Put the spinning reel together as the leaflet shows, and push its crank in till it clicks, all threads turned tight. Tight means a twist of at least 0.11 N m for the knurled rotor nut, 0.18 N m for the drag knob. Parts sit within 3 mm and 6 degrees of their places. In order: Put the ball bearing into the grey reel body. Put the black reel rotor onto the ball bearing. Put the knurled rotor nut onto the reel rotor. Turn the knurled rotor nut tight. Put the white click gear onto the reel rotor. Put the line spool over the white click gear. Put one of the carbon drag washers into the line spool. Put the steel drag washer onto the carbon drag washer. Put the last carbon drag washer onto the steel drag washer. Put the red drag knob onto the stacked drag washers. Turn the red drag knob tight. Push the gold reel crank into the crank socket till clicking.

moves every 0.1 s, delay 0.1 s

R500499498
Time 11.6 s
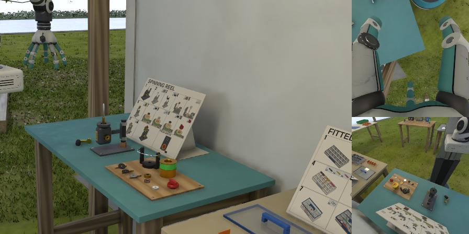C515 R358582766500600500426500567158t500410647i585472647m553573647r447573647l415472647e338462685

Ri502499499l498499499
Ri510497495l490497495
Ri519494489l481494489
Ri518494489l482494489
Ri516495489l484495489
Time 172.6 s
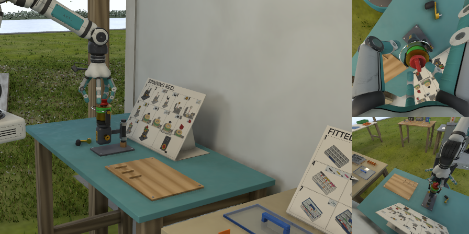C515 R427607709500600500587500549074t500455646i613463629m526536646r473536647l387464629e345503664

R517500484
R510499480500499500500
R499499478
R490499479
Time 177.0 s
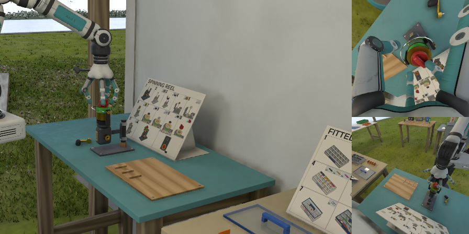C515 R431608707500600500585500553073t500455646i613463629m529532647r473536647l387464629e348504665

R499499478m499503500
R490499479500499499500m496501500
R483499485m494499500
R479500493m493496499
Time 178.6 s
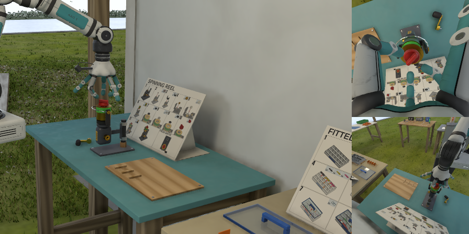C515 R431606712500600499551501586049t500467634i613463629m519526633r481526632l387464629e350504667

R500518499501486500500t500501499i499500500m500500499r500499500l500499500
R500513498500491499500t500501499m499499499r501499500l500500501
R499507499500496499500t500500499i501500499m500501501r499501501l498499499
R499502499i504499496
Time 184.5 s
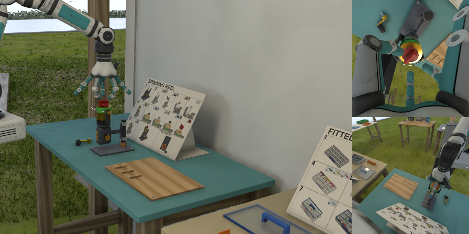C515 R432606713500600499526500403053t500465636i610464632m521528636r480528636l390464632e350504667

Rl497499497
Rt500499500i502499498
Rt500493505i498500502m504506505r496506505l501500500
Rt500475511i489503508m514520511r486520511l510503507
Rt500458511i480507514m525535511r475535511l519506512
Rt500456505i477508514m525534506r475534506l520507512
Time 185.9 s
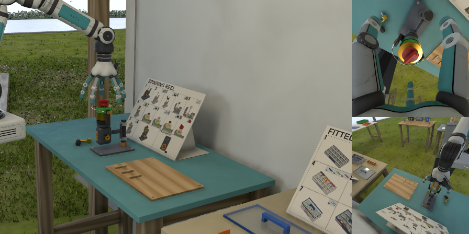C515 R432606713500600499526500403158t500410646i586472647m553573647r447573646l415472647e350504667

R485484506499489500500t500510500i491503500m494492500r506492500l509503500
R477488511498479500500t500508500i490503500m494491500r506492500l509503500
R473495513497471500500t500506500i490503500m494491500r506491500l510504500
R473501513497468500500t500504500i490503500m494491500r506491500l510503500
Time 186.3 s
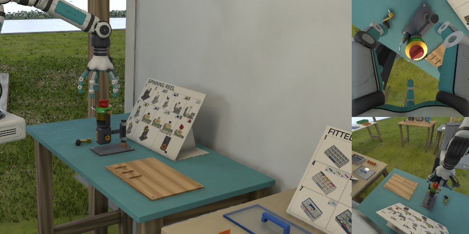C515 R426601716500600498541498409137t500424647i574476647m545563647r455563647l426476647e346503666

R473505513497467499500t500504500i490503500m493491500r507491500l510503500
R474507513497466499500t500506500i490503500m493491500r507491500l510503500
R474510512497466499500t500507500i490503500m493491500r507491500l510503500
R476514511498467498500t500508500i490504500m493491500r507491500l510504500
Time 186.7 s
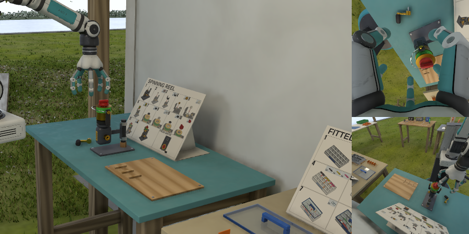C515 R415602723503600493579493439116t500430647i562480647m538552647r463552647l438479647e341503665

R478518510499467498500t500508500i489504500m493491500r507490500l510504500
R481521508498467498500t500508500i489504500m493490500r507490500l511504500
R484523507499467497500t500508500i489503500m493490500r507490500l511503500
R486525506499467497500t500509500i489503500m493490500r507490500l511503500
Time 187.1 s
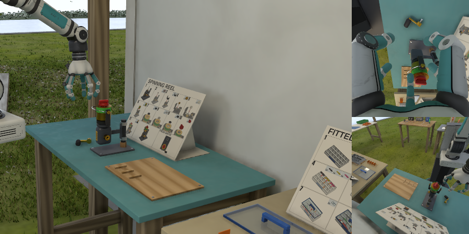C515 R406610728510599493598489484091t500440647i550484647m530541647r471541647l450484647e339502665

R489527504500467497500t500510500i489504500m493490500r507490500l511504500
R492529502500467497500t500511500i488504500m493491500r506491500l512504500
R494529501500467497500t500511500i494502500m497495500r503495500l506502500
R495530500501468497500t500511500i494502500m497496500r502497500l506502500
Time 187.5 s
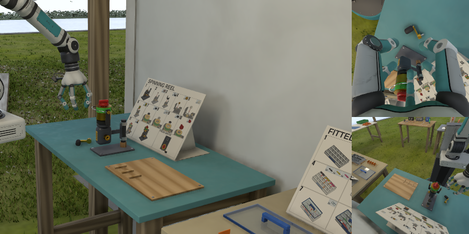C515 R402622731517599498593484533064t500452647i537488647m521530647r479529647l463488647e339502666

R497535499501475498500t500511500l504501500
R499539499501483498500t500502499i495502498m497496498r503496498l505502498
R500539500501491499500t500508497i486504495m492489495r508489495l514505495
R500535499t500503500i499500500m501500500r501500500l501500500
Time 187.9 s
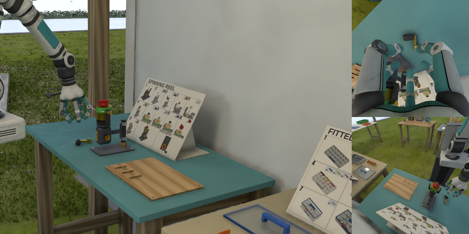C515 R400634731520598505576482563051t500464647i532490647m519526647r480526647l468490647e343504671

R500526498t500504499i496501499m498497499r502497499l504501499
R500517498t500509497i490503495m494492495r506492495l510503495
R500507499t500500501i504499501m502504501r497504501l496499501
hold
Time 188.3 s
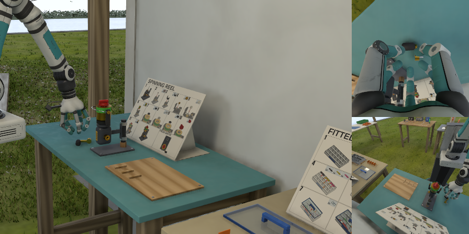C515 R401649732520598506572481566036t500470645i523492644m514520644r486520644l476492644e350506679

R500499499
Rm503504502
R500500499
R500506498
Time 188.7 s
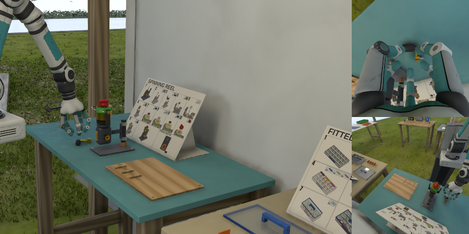C515 R400649732520598507572481566047t500468647i529490646m518525646r481525646l470491646e350507680

R500512498
R500519498500499500500
R500522499
R500518498
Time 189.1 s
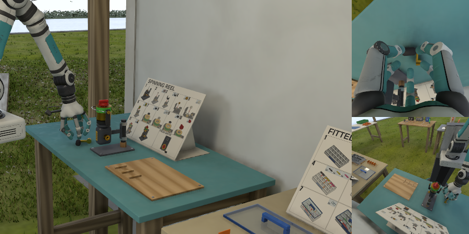C515 R400654731520598507572481567048t500468647i530490646m519526647r481526646l470490646e353508683

R500511498t500502500i499500500m499498500l501500500
R500506499t500505500i496501500m497495500r502497500l504501500
R500503499t500505500r504494500
R500501499t500505500i496501500m500500499r502497500l504501500
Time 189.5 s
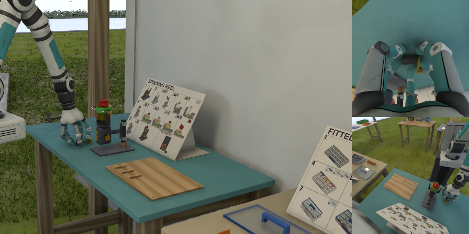C515 R400660731520598507572481567045t500470647i529491646m518525647r481526646l471491646e356511687

R500502498t500505500i496501500m501501499r503497500l499500500
Ri496501501r503497501l499500500
Rt500501499i498501499m497496499r502498499l504501498
Rt500507496i489504494m491488494r507490494l515505494
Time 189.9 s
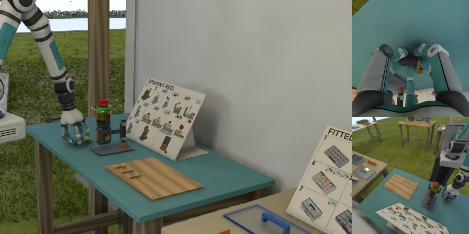C515 R400661731520598507572481567037t500477646i524492647m518525646r485521647l472491647e357511688

Rt500513492i481506488m486481489r511484488l523508488
Rt500519488i474508482m480474481r516478482l531511480
R500499499t500515491i480507486r512484487
Rt500512493i483508488r510485489l531511480
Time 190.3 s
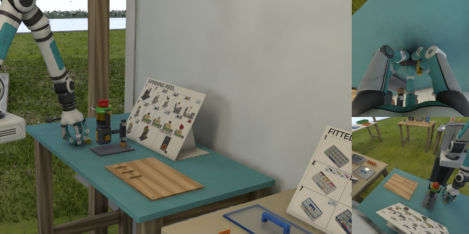C515 R401661731520598507572481567023t500484642i515494641m517521645r491513641l475491646e357511688

Ri483508489l531512480
hold
Rm480476481
Rl532512479
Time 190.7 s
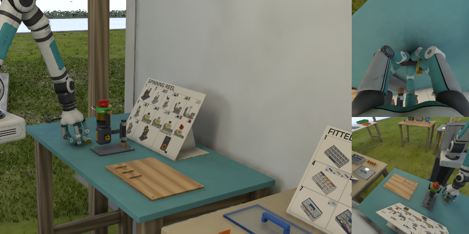C515 R401661731520598507572481567023t500484642i515494642m517521645r491513641l475491646e357511688

Ri484508488
R500497499t500511494
R500492499i484509488m479476481
R500482499
R500471498i484509489
R500460498500499500500
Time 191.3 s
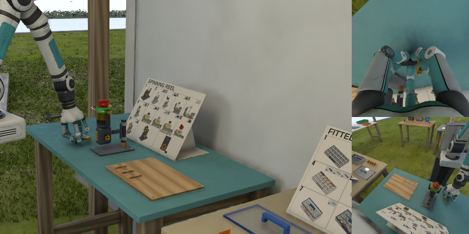C515 R401658731520598507572481567023t500484642i515494642m516521645r491513641l475490646e355510685

R500450499500497500500
R500445499500496500500
R501443499500495500500
R501443499500495500500i485509489r510486489l532513478
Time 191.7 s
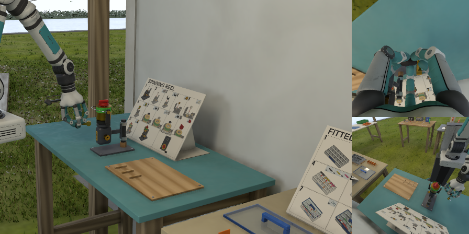C515 R400638731520598508569480569023t500484642i514494642m516521645r490513641l475490646e343504671

R501443499500495500500
R502444497500495499500
R505446492500495499500
R513453483500495500500
